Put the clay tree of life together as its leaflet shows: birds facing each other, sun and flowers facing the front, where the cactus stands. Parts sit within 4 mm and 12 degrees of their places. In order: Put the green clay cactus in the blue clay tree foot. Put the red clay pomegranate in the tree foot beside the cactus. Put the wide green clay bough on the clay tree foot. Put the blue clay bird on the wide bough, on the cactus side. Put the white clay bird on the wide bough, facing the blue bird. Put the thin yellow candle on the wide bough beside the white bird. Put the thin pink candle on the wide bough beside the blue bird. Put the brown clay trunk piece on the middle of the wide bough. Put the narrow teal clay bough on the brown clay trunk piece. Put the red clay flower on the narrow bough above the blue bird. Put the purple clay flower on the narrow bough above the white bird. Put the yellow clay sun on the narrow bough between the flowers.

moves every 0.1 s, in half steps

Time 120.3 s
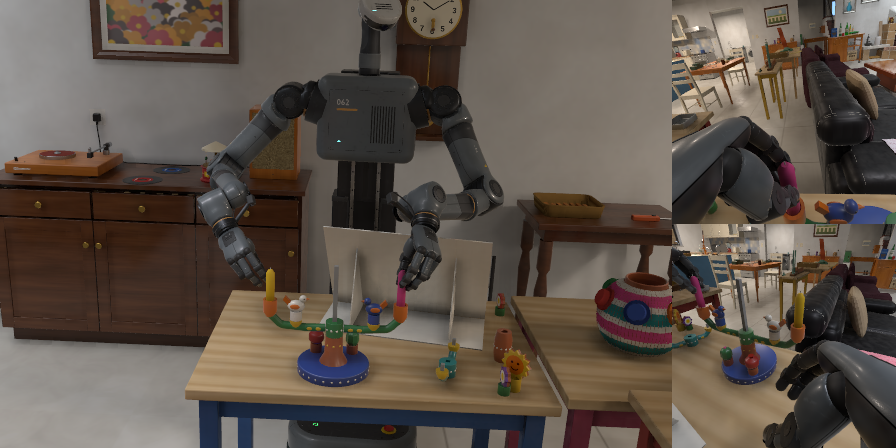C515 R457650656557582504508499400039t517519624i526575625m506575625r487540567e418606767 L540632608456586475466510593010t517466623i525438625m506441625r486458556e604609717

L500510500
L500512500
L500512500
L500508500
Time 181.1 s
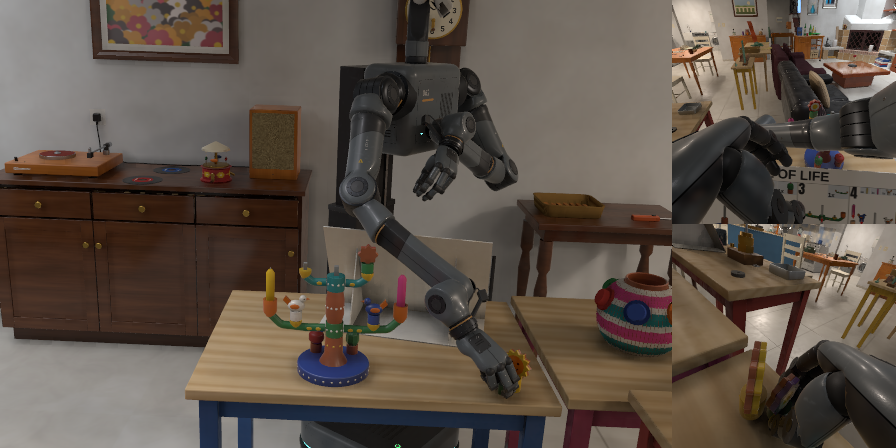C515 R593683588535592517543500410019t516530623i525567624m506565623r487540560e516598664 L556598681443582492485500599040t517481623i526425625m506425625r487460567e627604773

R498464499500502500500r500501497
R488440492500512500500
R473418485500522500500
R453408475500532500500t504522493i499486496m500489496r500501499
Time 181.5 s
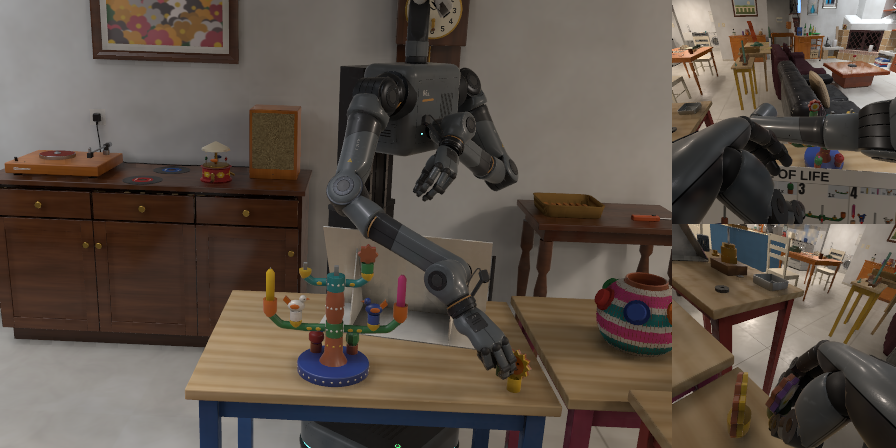C515 R590668585537592513532500405019t516530623i525566624m506565623r487541557e509599666 L556598681443582492485500599040t517481623i526425625m506425625r487460567e627604773

R437404466500538500500t505525490i499485495m500488495
R424410466500540500500t505528489i499483495m500487495r500501499
R416414469500542500500t505530487i499483494m500486494r500501499
R409418477500542500500
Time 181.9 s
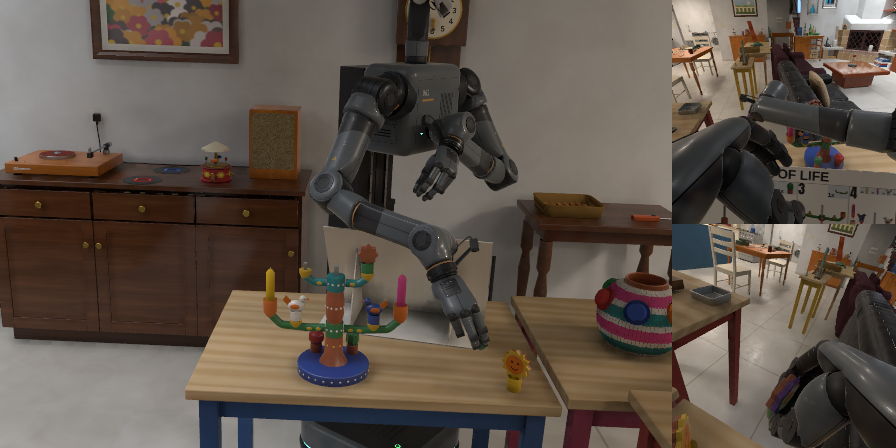C515 R573649577539592500502500400018t516530623i525566624m506564624r486542556e499599672 L556598681443582492485500599040t517481623i526425625m506425625r487460567e627604773

R407420483501540498500e453490523
R402424492501540498500e453488523
R398428499500540500500
R394432506502542501500
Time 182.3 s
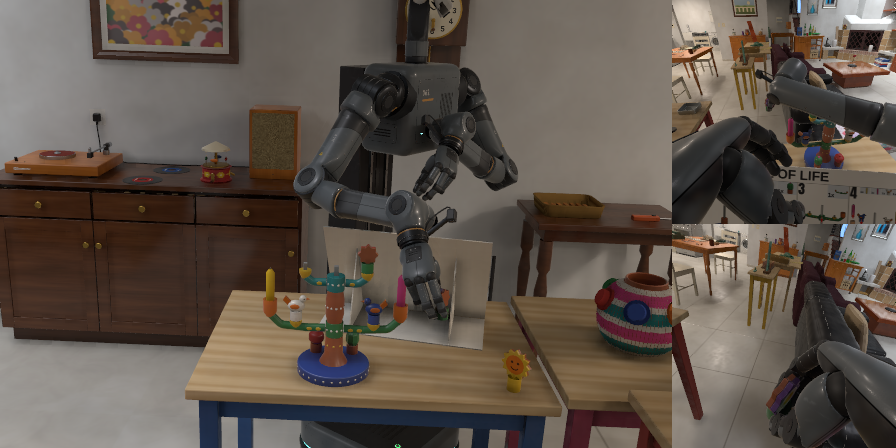C515 R551633575538592488472499404018t515531623i525566624m506564624r486543556e489597678 L556598681443582492485500599040t517481623i526425625m506425625r487460567e627603773

R393438516502540501500
R396444526502540501500
R393450535502542501500t507530488i499482494e465496546
R392454542502542501500e467496551
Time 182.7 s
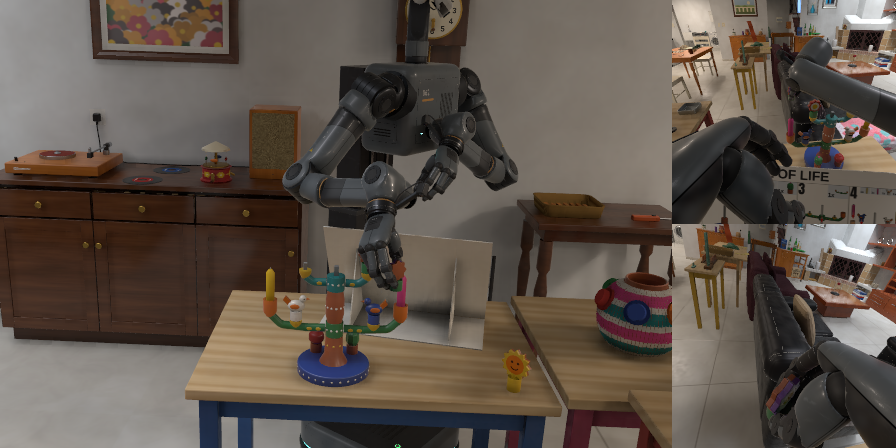C515 R528620581532592477444499417018t516530623i525566624m506564624r486543556e481596687 L556598681443582492485500599040t517481623i526425625m506425625r487460567e627603773

R393462550502540501500e472498557
R396468559502540501500e475500563
R398476565503540500500e479500567
R400484572503540500500e484500573
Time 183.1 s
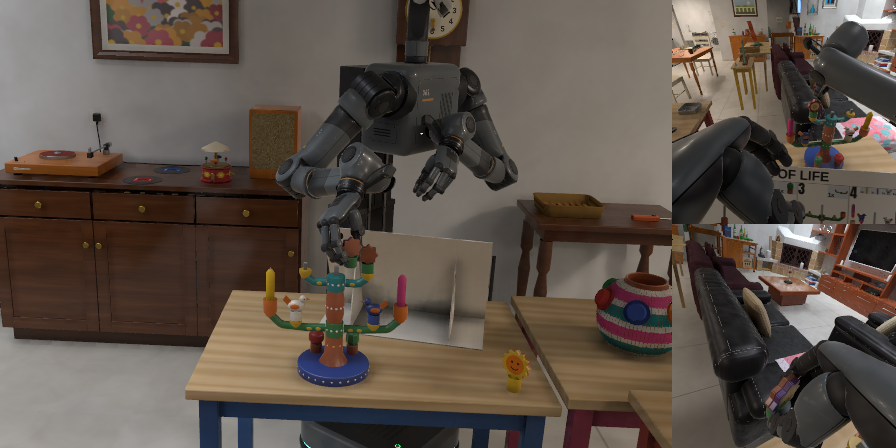C515 R506613593524592469422499437018t517530623i525566624m506564624r486543556e476596700 L556598681443582492485500599040t517481623i526425625m506425625r487460567e627603773

R404492578502540501500e490500579
R415506577502538501500e497502577
R430518569503534500500e502502571
R454526550503526500500e506502551
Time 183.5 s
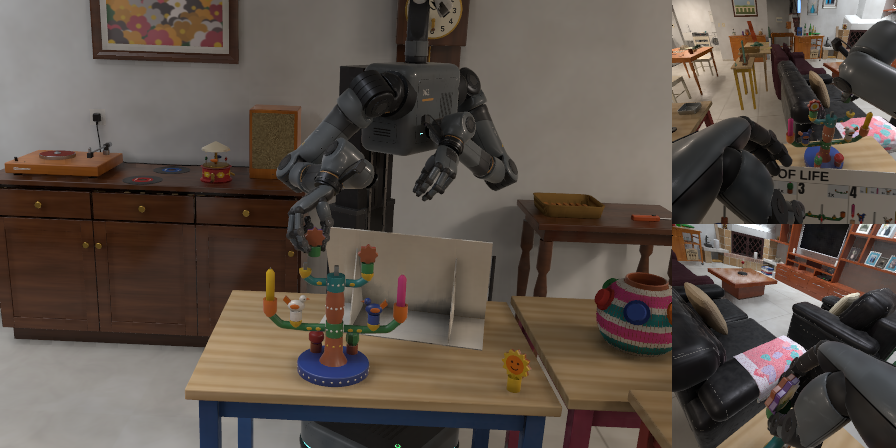C515 R488614609515592463409499460018t517530623i525566624m506564624r486543556e475596717 L555597681443582492485500599040t517481623i526425625m506425625r487460567e627603773

R475528529502518501500
R491520513
L500500500
hold
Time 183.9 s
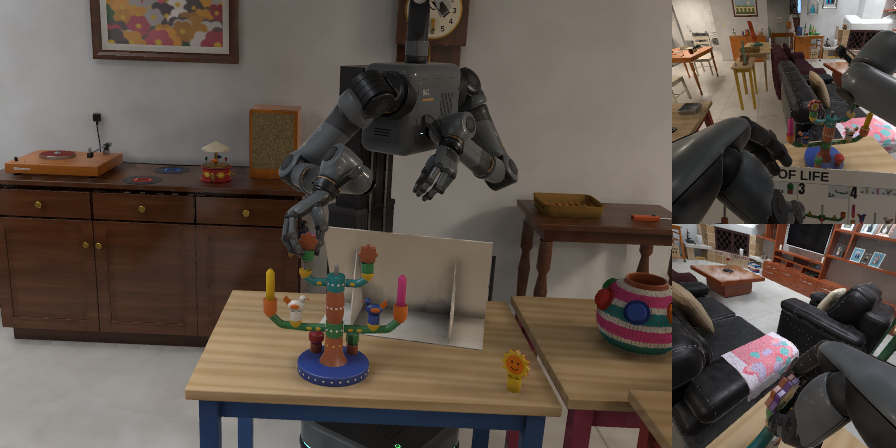C515 R486617611513592463406499465018t517530623i525566624m506564624r486543556e476596721 L555598681443582492485500599040t517481623i526425625m506425625r487460567e627603773

hold
hold
R497504500m500488495
R493506502501498498500
R493508502501496498500
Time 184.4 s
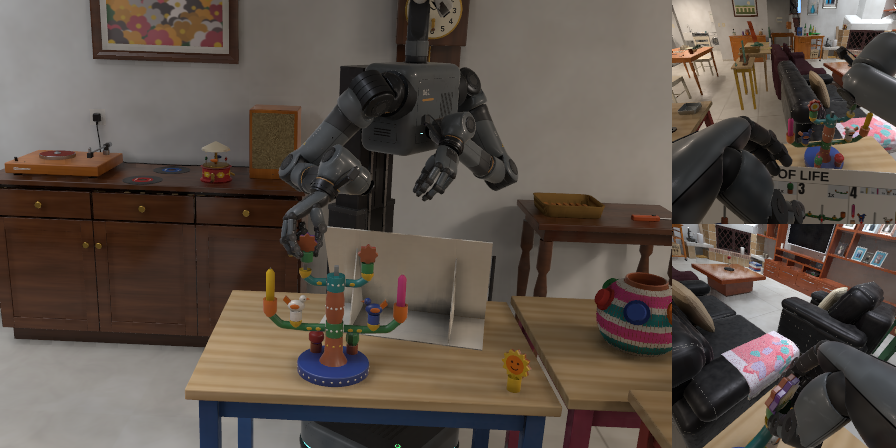C515 R486618611514592464407500464018t517530623i525566624m506564624r486543556e476596721 L556598681443582492485500599040t517481623i526425625m506425625r487460567e627603773

R493508502500496500500
R496510502
R499510502
R502510501
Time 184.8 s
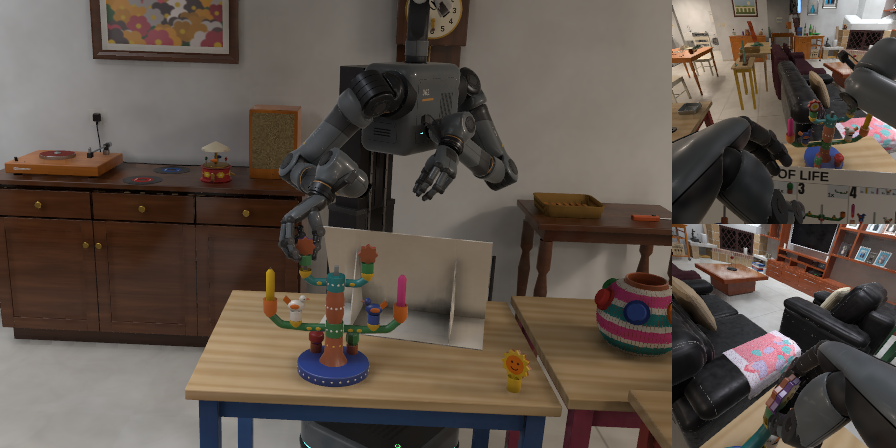C515 R485620612514592464407499462018t517530623i525566624m506563624r486543556e476596723 L555597681443582491485500599040t517481623i526425625m506425625r487460567e627603773

R500510500
R500508500t504528489i499483494m500490495
R500510500t503521493i499487496m500493497
R500510500
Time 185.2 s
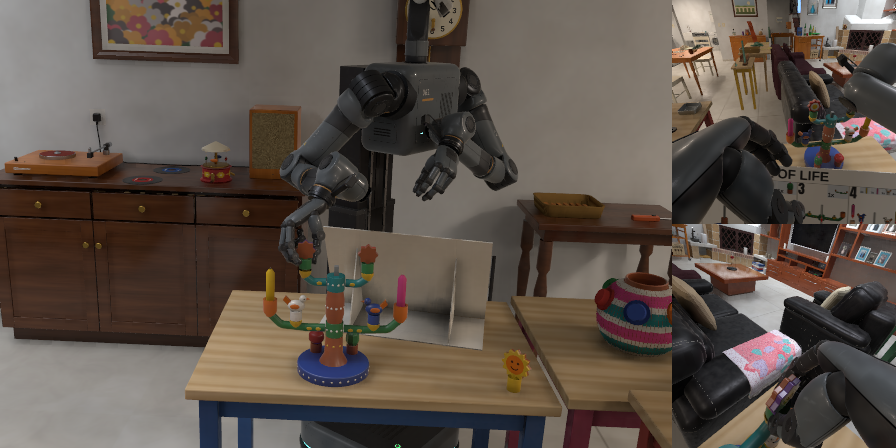C515 R485623611514592464407499462019t517530623i525566624m506563624r486543556e477596723 L555597681443582491485500599040t517481623i526425625m506425625r487460567e627603773

R500510500
hold
R500502500501500498500
Rt504523492i499486495
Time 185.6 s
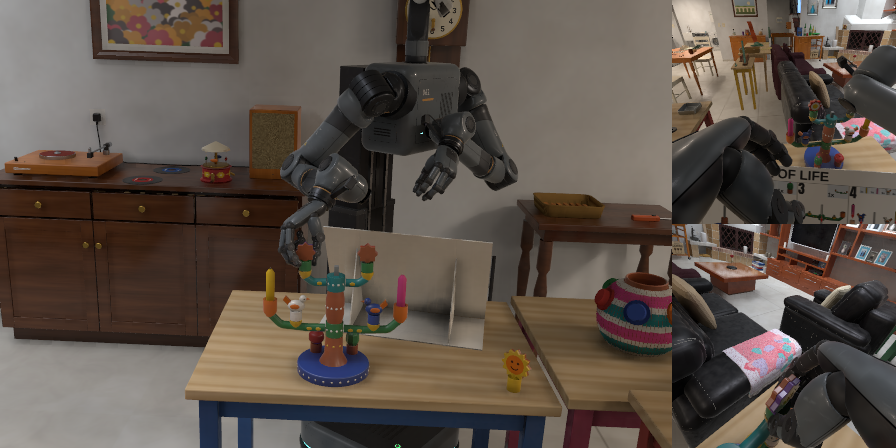C515 R485623611514592464407500462019t517530623i525566624m506563624r486543556e477597724 L555597681443582491485500599040t517481623i526425625m506425625r487460567e627603773

Rt503521493i499487496m500494498
hold
Rt502516495i499490497m500495498
Rt501506498i500497499m500498499
Rt500499500i500501500m500501500
Ri500501500
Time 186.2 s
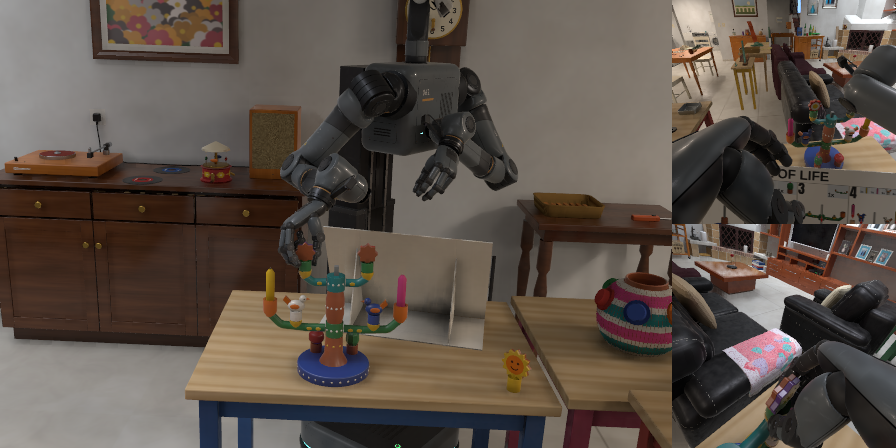C515 R485623611515592464407500462020t517529623i525567624m506564624r486543556e477597723 L555597681443582491485500599040t517481623i526425625m506425625r487460567e627603773

Rt500498500i500501500m500502500
Rt500498500i500502500m500503500
Rt500493500i501506500m500507500r500499502
Rt500487500i501511500m500512500r500499505
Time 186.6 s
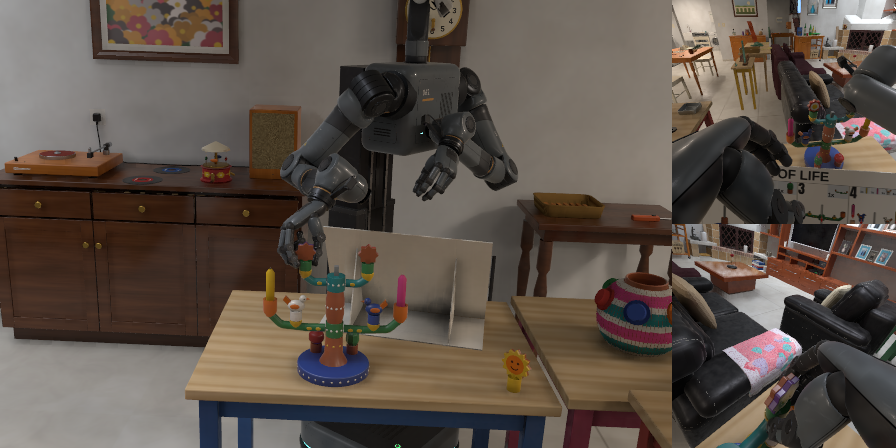C515 R485624611515592464407500462027t516526623i526570624m506567624r486542556e477597723 L556597681443582491485500599040t517481623i526425625m506425625r487460567e627603773

Rt500485501i501513501m500514501r500497506
R502500501i501508501m500511501r500498506
Ri500504500r500499505
R500500500r500500504
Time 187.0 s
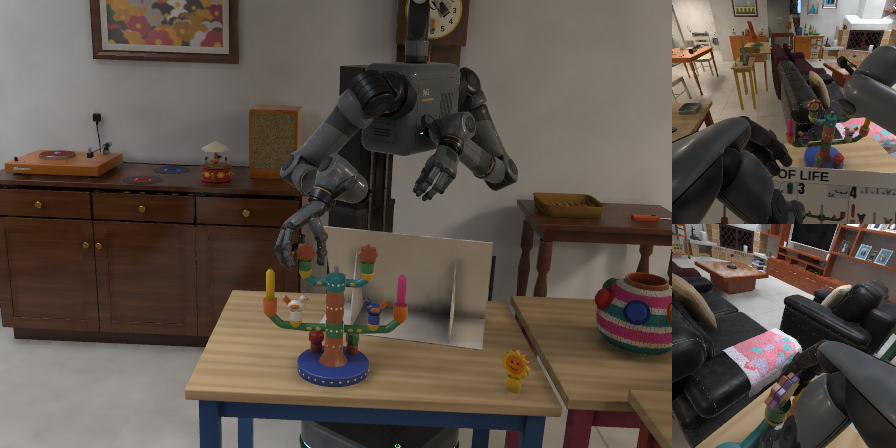C515 R485624611515592464407500462054t516512624i527582625m506581625r487540564e477597724 L555597681443582491485500599040t517481623i526425625m506425625r487460567e627603773

hold
Rr500500502
hold
hold
R498484506 L508500494e511494496
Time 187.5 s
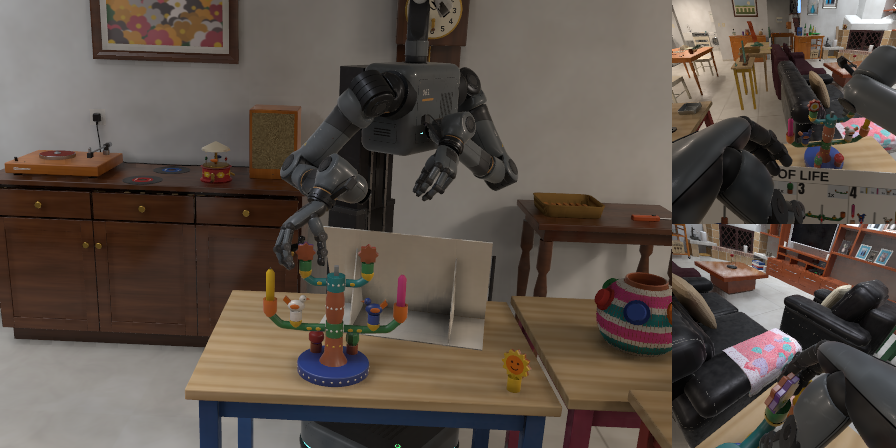C515 R485623611515592464407500462055t516511624i527582625m506582625r487540567e477597723 L556597681443582492485500599040t517481623i526425625m506425625r487460567e627603773

R497464513e488488505 L520500486e526484491
R493440520502498501500e481482507 L536500473e539474489
R493422523502494501500e479480506 L547500464e533474489
R508422507503480503500t501501500e472476492 L554500459
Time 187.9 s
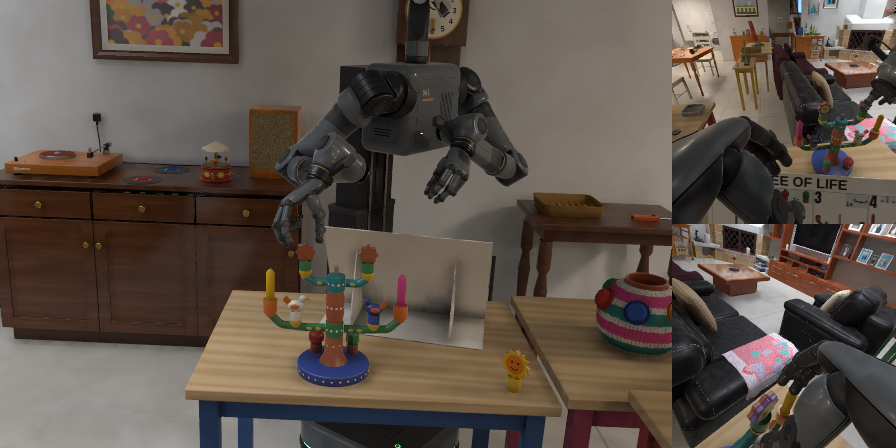C515 R484610615515593465409500459055t516511624i527582625m506582625r487540567e474593725 L564597675443582492485500599040t517481623i526425625m506425625r487460567e634599771

R524436484505464504500i500499500m500499500 L551500462
R541456464507452504500t501503500i500498500m500498500r500500499 L537500469
R556474451509446505500t500502500m500499500r500501500 L524500478
R563486446506446508500t500503500m500498500e476476437 L513500488
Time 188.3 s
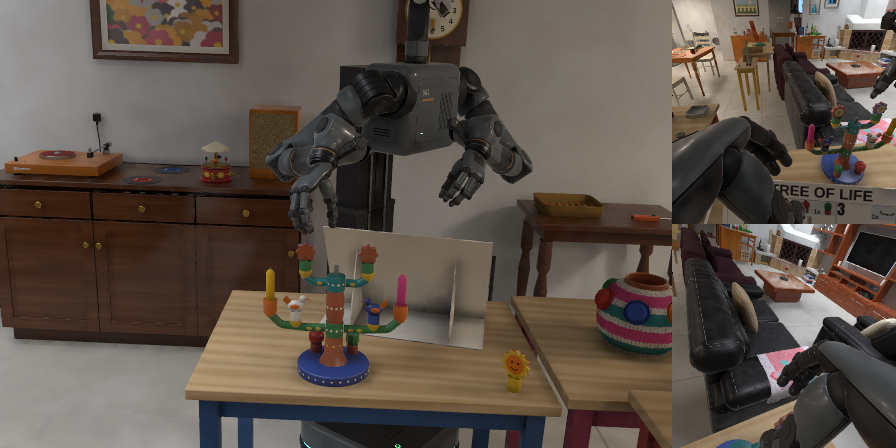C515 R494602608522595478429500429051t517513624i527581625m506581625r487540566e468589716 L571597669443582492485500599040t517481623i526425625m506425625r487460567e637596770

R566492446506446508500t500499500m500499500e478474436
R567496450505446507500t500500499e487476436
R569498451503444508500
R569504454502444510500t500501500i500499500
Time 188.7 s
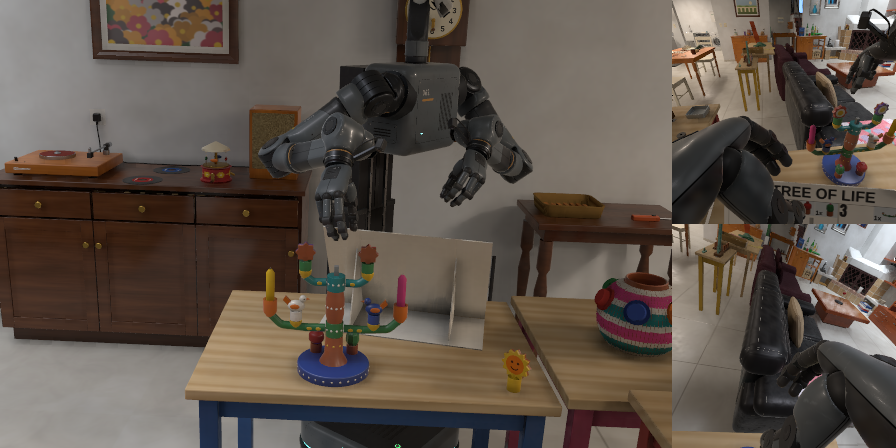C515 R508601597522597491463500407051t517513623i527580625m506580625r487541567e464583702 L571597669443582491485500599040t517481623i526425625m506425625r487460567e637596770

R573506455501446508500i500499500
R574508458501446508500t500504500i500498500m500498499r500500499
R575510459501446508500t500501500i500499500m500499500r500499500
R575514462499446510500t500504500i500498500m500498500r500500499e511472435
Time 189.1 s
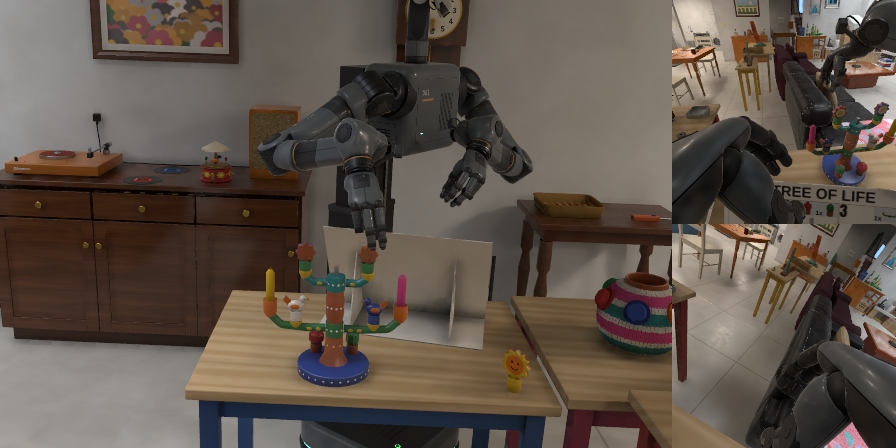C515 R524603588517599501503500400047t517515623i526579625m506579624r487540566e465579688 L571597669443582491485500599040t517481623i526425625m506425625r487460567e637596770

R575516465498444509500t499500500i500499500m500500501r500500501e514470435
R576518468496446507500
R579520470495446509500t499500500m500499500
R579522473495446509500i500499500
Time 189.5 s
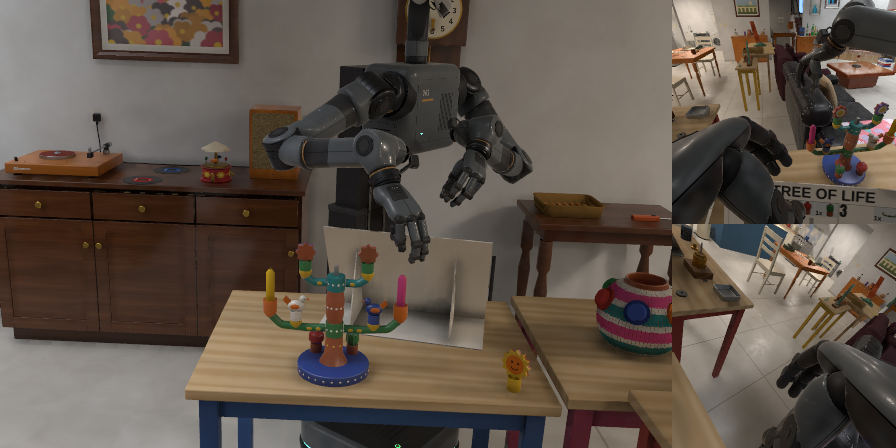C515 R540607582508600504542500409046t516516623i526578625m506578625r487541567e469573674 L571597669443582491485500599040t517481623i526425625m506425625r487460567e637596769

R581524477493446508500t501500500
R581528480493446508500t501501500
R578530483492446506500
R576530486490446505500t500505500i500498500m500497500r500500499
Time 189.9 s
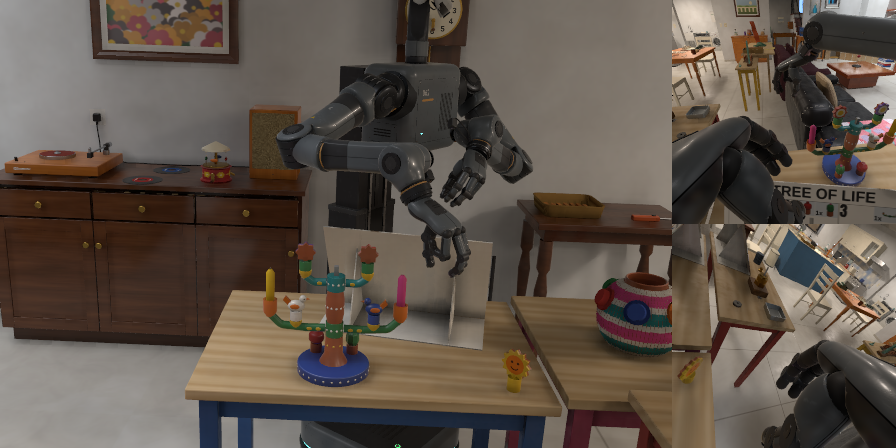C515 R557613578501600502575500433044t517517624i526577625m506577625r487541567e478569661 L571597669443582491485500599040t517481623i526425625m506425625r487460567e637596769

R577532490490444505500t499500500i500499500m500499500
R577534493490444505500t500504500i500497500m500498500
R576536497489446504500t500499500i500499500
R575540502490446502500
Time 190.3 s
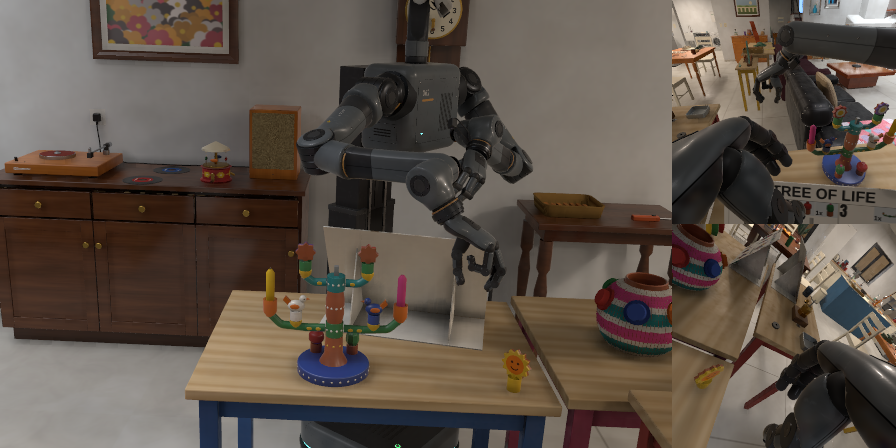C515 R573621576498600495595500469040t517519624i526575625m506575625r487541566e491570652 L571597669443582491485500599040t517481623i526425625m506425625r487460567e637596769

R573540505490446502500t500499500
R570540508489446501500r500500501
R570542511487446500500i500499500
R566544515489446498500t500501500m500499500
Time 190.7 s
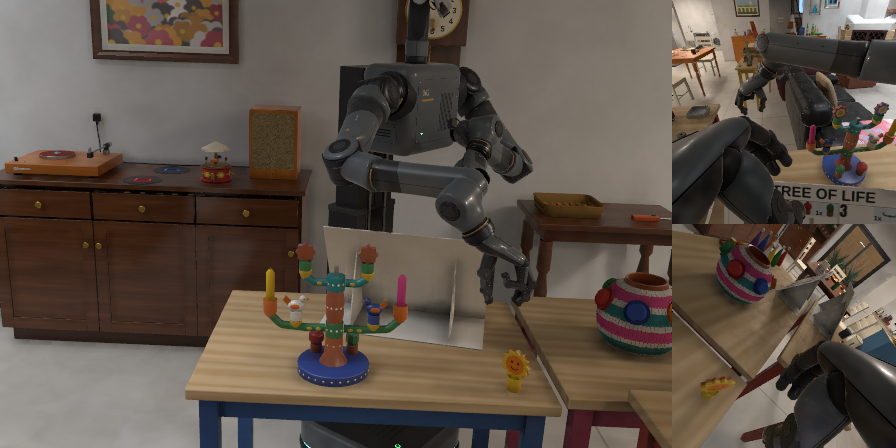C515 R588630578502599487600500509040t517518624i526575625m506575625r487541567e506575647 L571597669443582491485500599040t517481623i526425625m506425625r487460567e637596769

R565546519489444498500
R561548521489446498500t500505500i500498500m500498500r500500499
R558550524490446496500t500502500i500499500m500499500
R552554529490446496500t500504500i500498500m500498500
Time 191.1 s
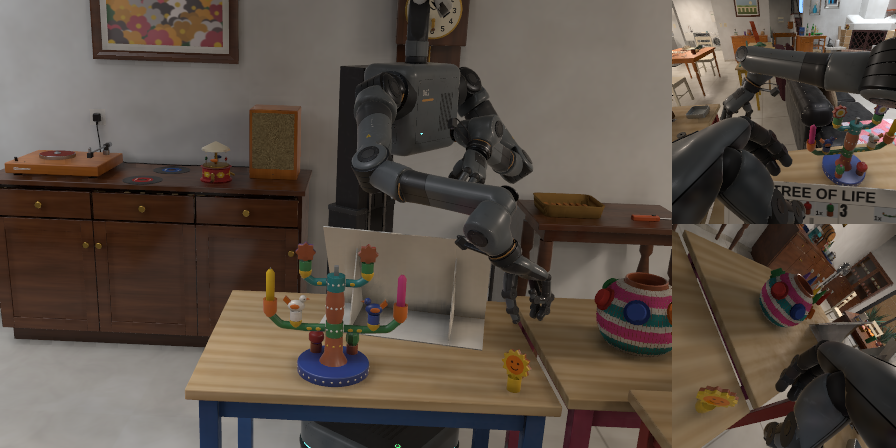C515 R601641582510598482588500548036t517521624i526573625m506573625r487541566e523578645 L571597669443582491485500599040t517481623i526425625m506425625r487460567e637596769

R543556532491448495500t500499500i500499500m500499500
R529548528493458496500r500500501
R513536519495470496500m500501500
R502520510497484497500i500501500
